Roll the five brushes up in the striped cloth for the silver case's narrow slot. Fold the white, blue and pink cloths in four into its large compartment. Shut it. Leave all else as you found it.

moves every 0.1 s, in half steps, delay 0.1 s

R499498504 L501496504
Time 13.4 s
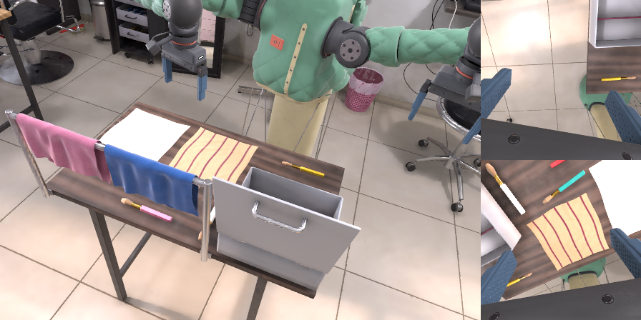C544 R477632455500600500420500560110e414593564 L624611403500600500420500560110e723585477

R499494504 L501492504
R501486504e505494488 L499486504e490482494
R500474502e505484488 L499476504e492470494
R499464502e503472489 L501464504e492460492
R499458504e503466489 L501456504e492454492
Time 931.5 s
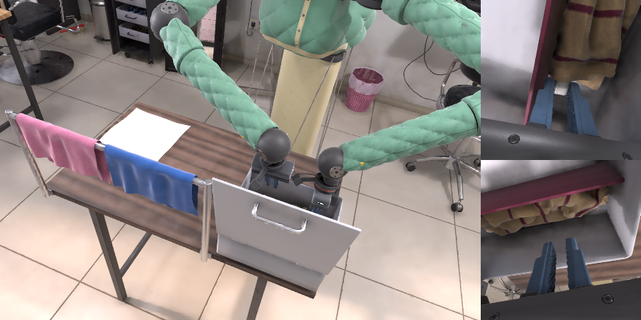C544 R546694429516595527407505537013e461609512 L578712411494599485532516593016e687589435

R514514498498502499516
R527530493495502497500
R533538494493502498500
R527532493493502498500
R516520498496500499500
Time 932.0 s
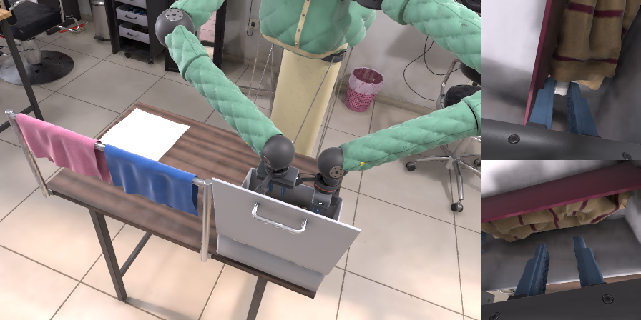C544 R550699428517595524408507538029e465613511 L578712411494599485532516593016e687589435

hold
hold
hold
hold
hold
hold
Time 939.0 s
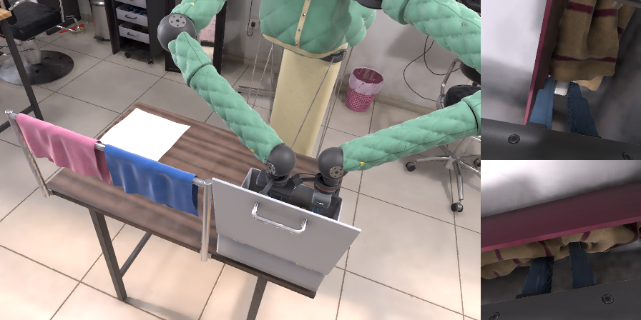C544 R550716429507599510407503536019e466617512 L578712411494599485532516593016e687589435

R502468508501500498500
R503462512505500495500
R505460511507500494500
R504460509507500494500
R506464507509500494500e511496493
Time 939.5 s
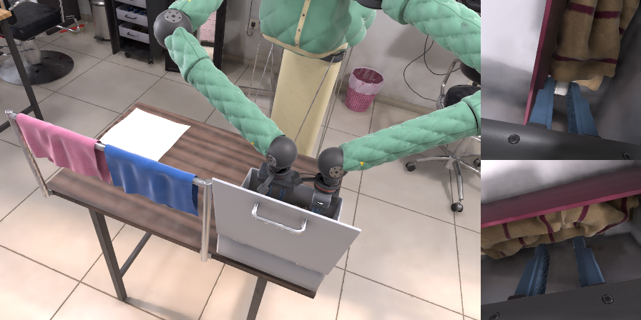C544 R550708430510599513407505536029e463614513 L578712411494599485532516593016e687589435

R505468503508502492500
R504474499508502492500
R501476496509500494500
R500482494507500494500
R500488498505500497500
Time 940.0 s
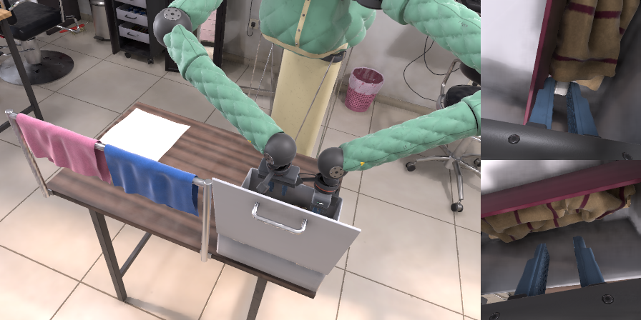C544 R551701430517596521407508537029e463613512 L578712411494599485532516593016e687589435

R498494500
hold
hold
L501502504510500498500
L501506504517500494500
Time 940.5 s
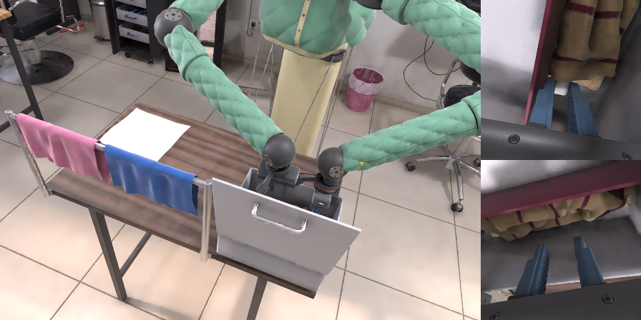C544 R551700429518596522408508537029e464613512 L578712411495599486532515593016e687589435

L499504502513500495500
hold
hold
hold
hold
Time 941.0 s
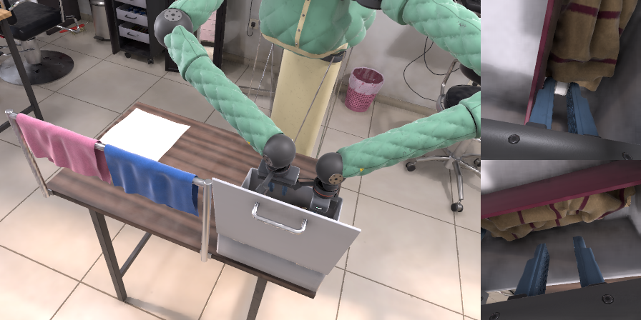C544 R551700429518596522408508537029e464613512 L578713412497600494533507594016e685589434

hold
hold
hold
L500498502500500500505
hold
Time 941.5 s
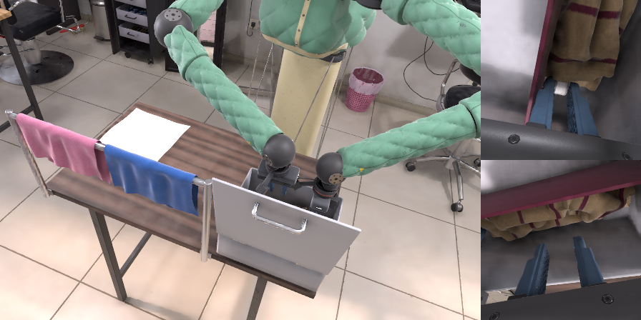C544 R551700429518596522408508537029e464613512 L578713411497600494533507594016e685589434

hold
hold
hold
hold
hold
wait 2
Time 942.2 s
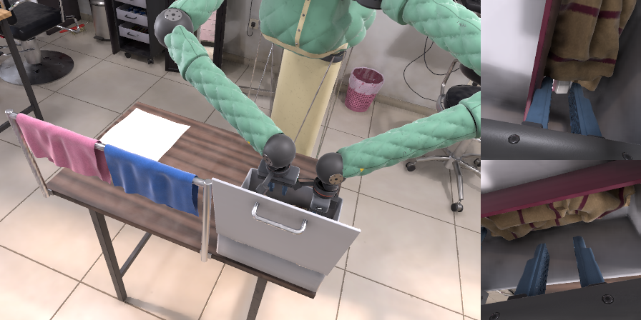C544 R551700429518596522408508537029e464613512 L578714412497600494533507594020e685589434

L514496498
L530494495e507498504
L537494491e514492507
L531496492e507498504
L517496496e502504501
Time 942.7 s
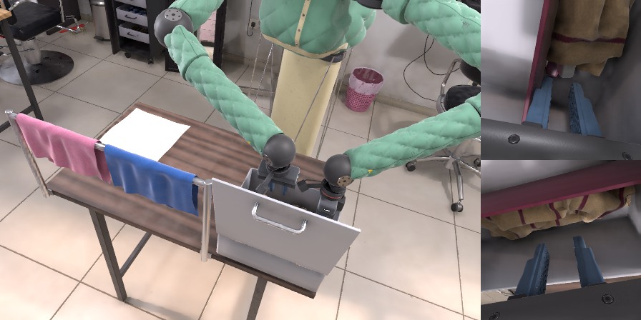C544 R551700429518596522408508537029e464613512 L584713410497600494533507594021e688588436

hold
hold
hold
L500496502500500500497
L500496502500500500496
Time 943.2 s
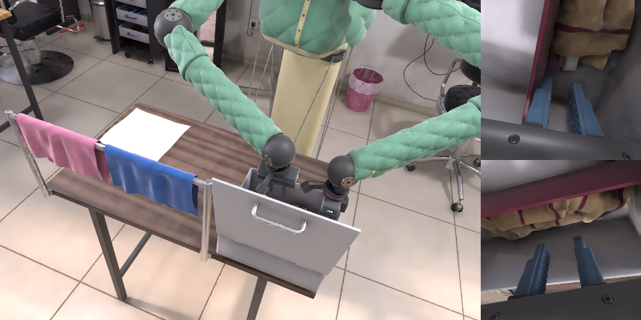C544 R551700429518596522408508537029e464613512 L585713409497600494533507594021e690588437

hold
L499496504498500500497
hold
L500498502500500498497
L500498502
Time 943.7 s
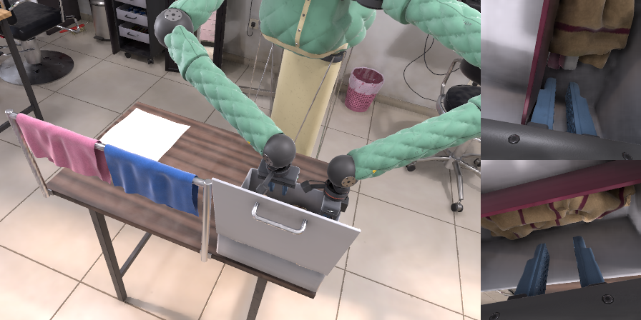C544 R551700429518596522408508537029e464613512 L586713409497600493533508594011e690588437

L499496502500500500497
hold
L501496504500500500497
hold
hold
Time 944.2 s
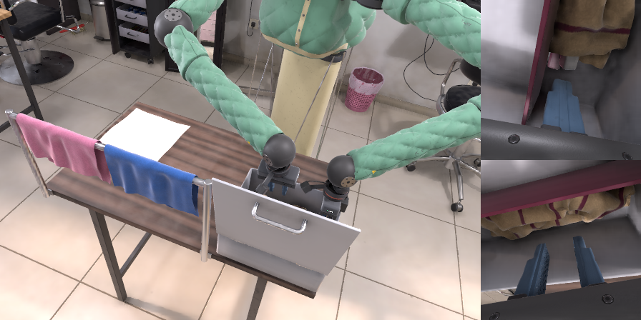C544 R551700429518596522408508537029e464613512 L586713409497600493533507594000e690588437

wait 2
L498498499501502496500
L497498495504504493500
L497500495506504490500
L498504499506502490500
L498514500504502493500
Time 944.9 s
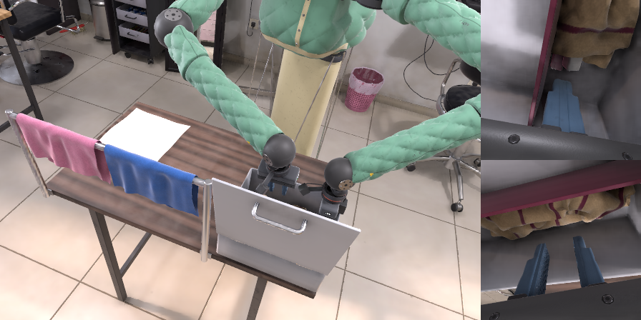C544 R551700429518596522408508537029e464613512 L585714408502600496535503594000e687588435

L499520502
L499514504500500500500
hold
hold
hold
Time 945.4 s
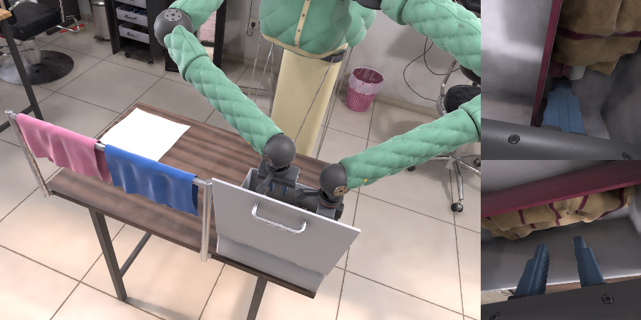C544 R551700429518596522408508537029e464613512 L585718408505600498535500594000e683589433

L497496503
L493496504
L489496507
L489498507
L487498507
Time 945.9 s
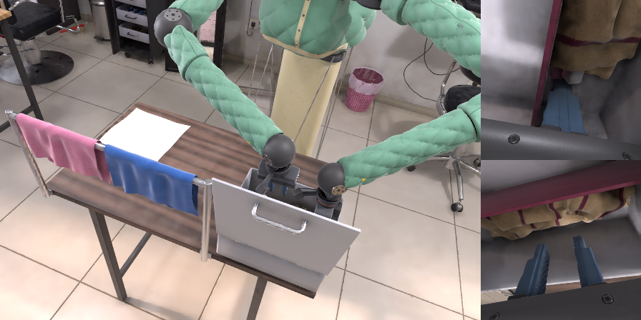C544 R551700429518596522408508537029e464613512 L583717408505600498535500594000e682590433

L487496507
L487496507
L489496507
L491496506
L493496506
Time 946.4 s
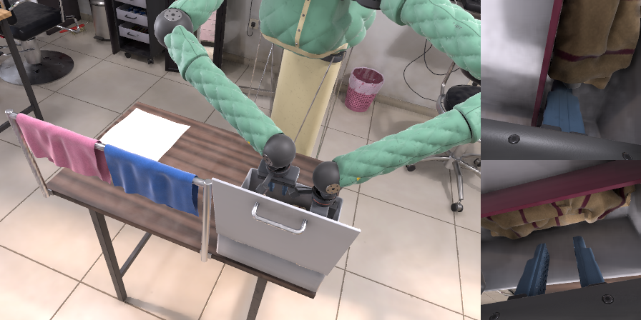C544 R551700429518596522408508537029e464613512 L580718409505600498535500594000e680590432

hold
hold
hold
hold
hold
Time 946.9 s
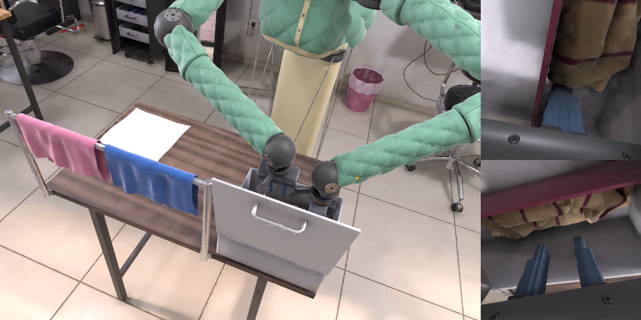C544 R551700429518596522408508537029e464613512 L580718410505600498535500594000e680590432

hold
L500494502
L507482502e495492497
R497496503 L511468501500498500500
R495496505500500502500 L507458504502492500500
R493496506501500504500 L504454509502486501500
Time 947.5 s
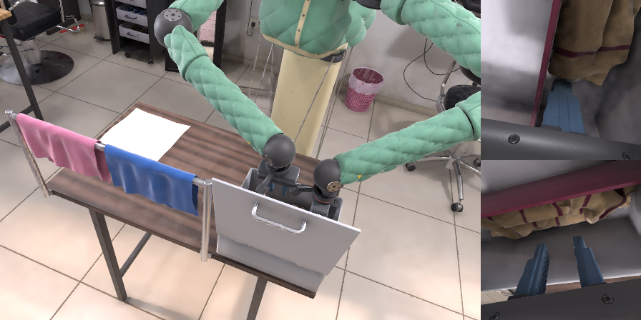C544 R551700429518596522408508537029e464613512 L581716410505600498535500594000e681588432

R493496506501498504500 L502452516505478503500
R491498504501498504500 L501456518507474502500
R491498504501498506500 L499466519506470500500
R489496507 L496474517506468500500
R491494506503500503500 L496486517506470500500
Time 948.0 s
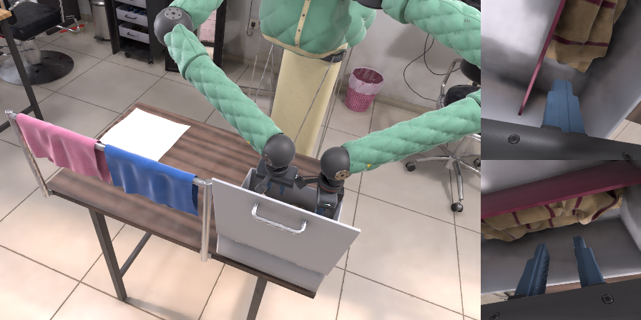C544 R549700430514596524407505537029e464612511 L581705412503600503518497598000e687586435

R489496507503498505500 L496492517505470497500e488500493
R491496506501498506500 L496494516505468497500e481502490
R489494507501498506500 L495494514505468497500e481502490
R489494507 L498494515505468497500
R489494505501498504500 L497494513505470495500
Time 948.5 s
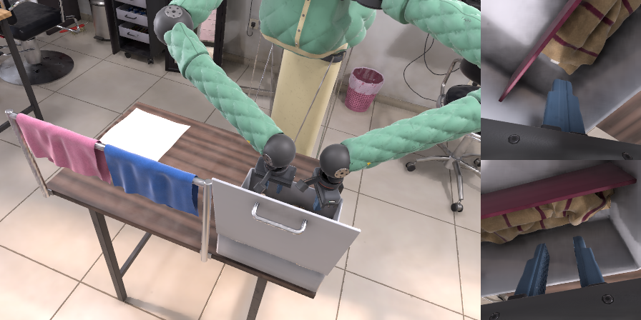C544 R547700431510596526407500535029e464611511 L580702416503600508489492599000e687585435

R487496507501498506500 L495496514505470495500
R487496507501500506500 L493496514505468497500
R487496507501500504500 L495496514505468497500
R487496507501498504500e516498490 L495494512505470497500
R487498507501498504500 L492494510505470497500
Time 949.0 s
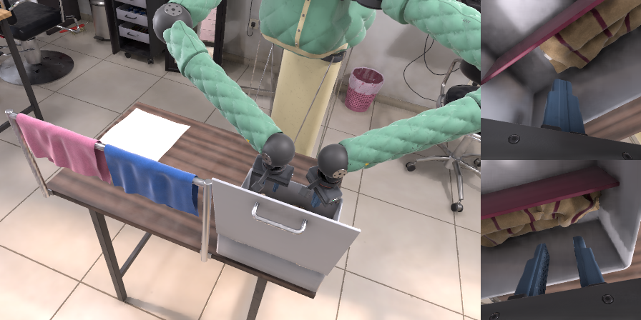C544 R544700432505596527406495534029e463609511 L579702419503599515458488590000e686586434

R485498506501498504500 L494496510505472497500
R485500506501500504500 L496498509505474497500
R487498505501500504500 L496496507503478497500
R491498506 L495496505503482497500
R491498506500498502500 L495496505501484498500
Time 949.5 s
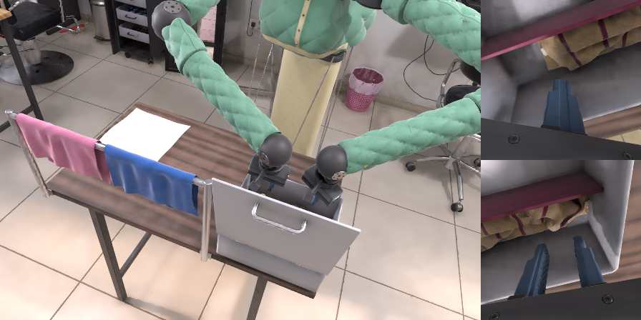C544 R540700433501596528406492533029e463607511 L578702421502598520437486577000e685587434

R493498506 L495496505502488500500e483500492
R495498505500500502500 L497496505502492500500
L499496502500494500500
hold
L499496504500500500500
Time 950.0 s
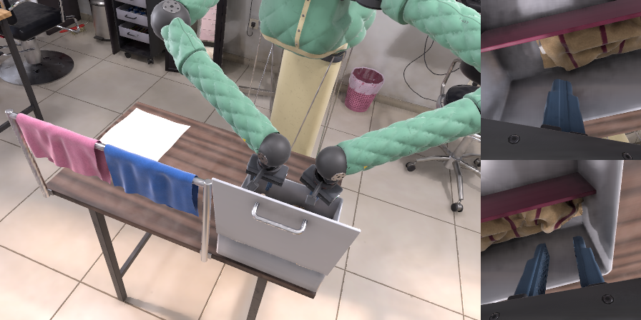C544 R538700433500596529406490533029e462607511 L577702421501598522429485569000e685586434

L499496504
R499498502500500500506
R501502504496500499500 L495498505498494499500
R503508505491500498500 L490500511495488497500
R501514506489502499500 L485506514495484497500
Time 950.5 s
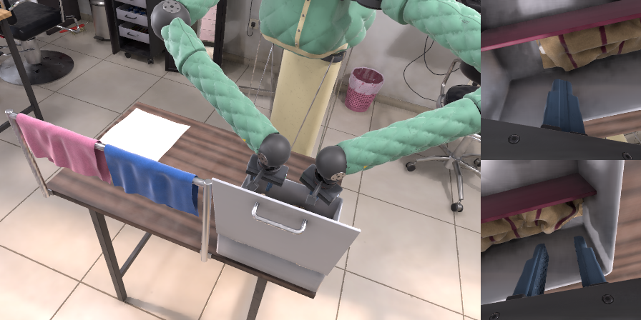C544 R539701433500596528406491533035e462607511 L576702421501598521428486568000e684587434

R503520505487502499500 L485514512493480496500
R501524506487502499500e504516501 L486522512493478496500
R501528506490500501500 L490526511493478496500
R501530504492500500500 L494532508495482495500
R503532503494500501500 L497538505495488497500
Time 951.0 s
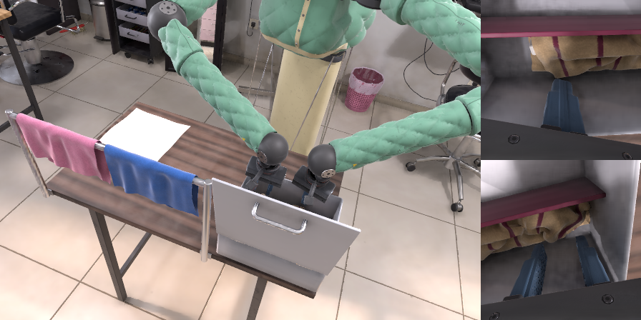C544 R539707434501598518406494535035e459609513 L573707424501599516417492555000e681588432

R499526502494500501500 L497538505
R500518502 L499530504
R499508502 L499514502
hold
L500496502
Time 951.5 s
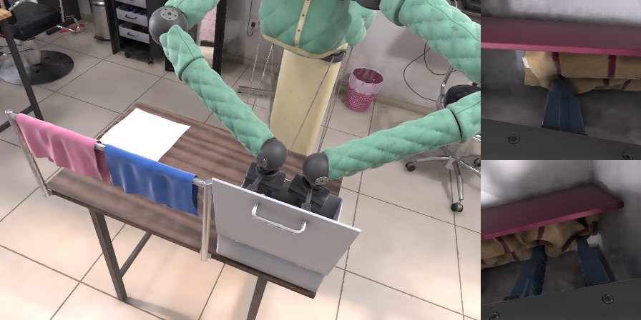C544 R540714434500599515406495535035e460613514 L572715424502599514414494550000e677592431

hold
R499496504500500500497
R499498502 L499500502
hold
R500498502500500500497
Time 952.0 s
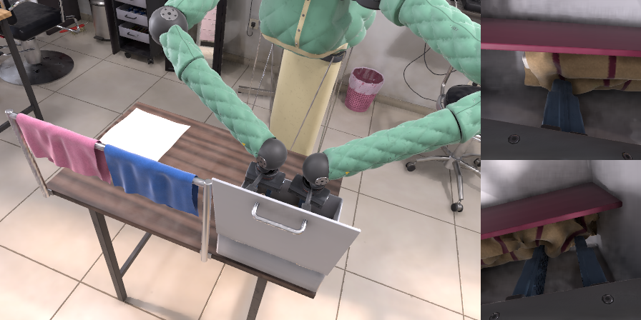C544 R539714434500599515406495535032e460613514 L572716424501599514414494550000e677592431

hold
R501496504498500500497 L501496504
hold
R499496502500500500497
hold
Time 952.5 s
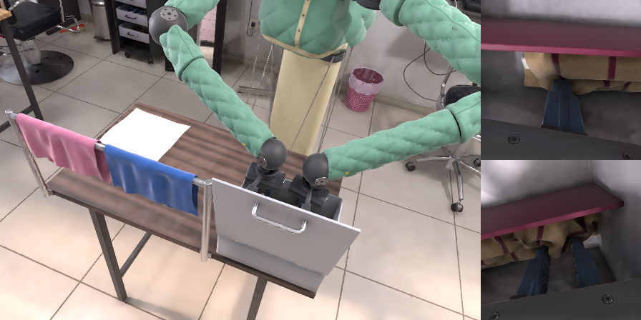C544 R539714434500599514406495535026e459613514 L572716424501599514414494550000e677592431

R500498502500500500497
hold
R501496504500500500497
hold
R499496502500500500497
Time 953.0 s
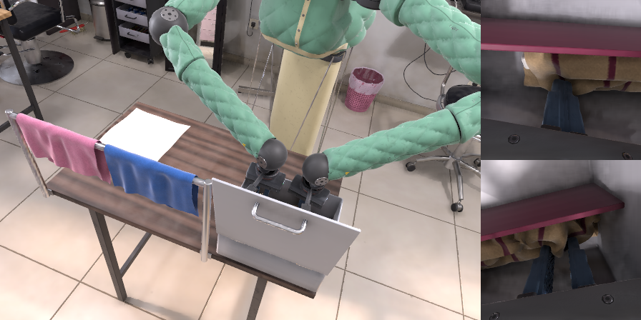C544 R539714434500599515406495535017e460613514 L572716424501599514414494550000e677593431

hold
R499498502500500500497
hold
R501496504500500500497
hold
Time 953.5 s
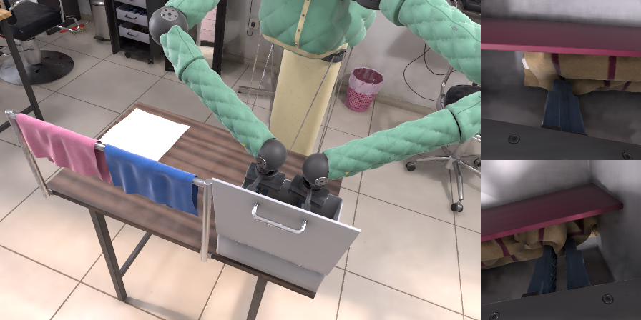C544 R539714434500599515406495535011e460613514 L572716424501599514414494550000e677592431

R500496502498500500497
hold
hold
hold
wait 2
R495488503506500499500
